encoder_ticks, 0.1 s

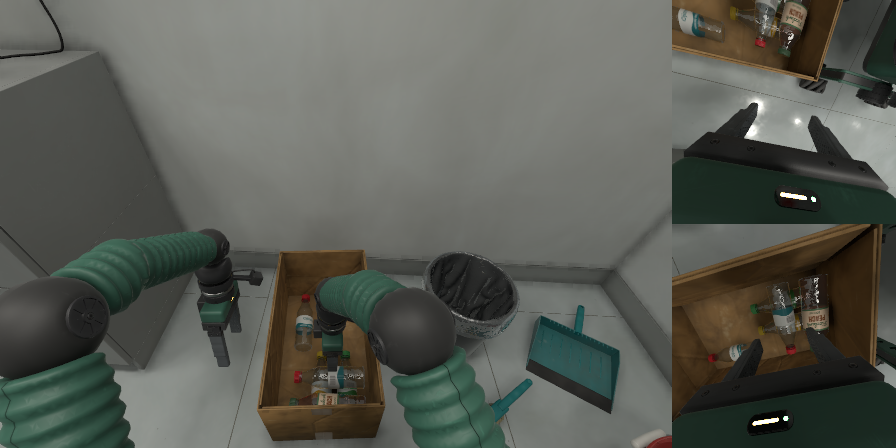R joints -27 49 -1 92 2 38 113, 492 18 267, 1 1 -100, -100 -3 -1, 76. L joints 26 38 26 95 -17 67 -82, 453 254 379, -27 -1 -96, -96 -3 28, 87. Torso joints 73. Base. Camera 116 3 1067, 74 1 -67, 2 -100 0
1738,2607,2033,3099,2071,2477,3336,76,2345,2479,2341,3130,1853,2813,1114,87,73,0,0,2048

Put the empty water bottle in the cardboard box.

1745,2538,2044,3101,2056,2549,3348,76,2345,2479,2341,3131,1853,2811,1115,87,74,0,0,2048
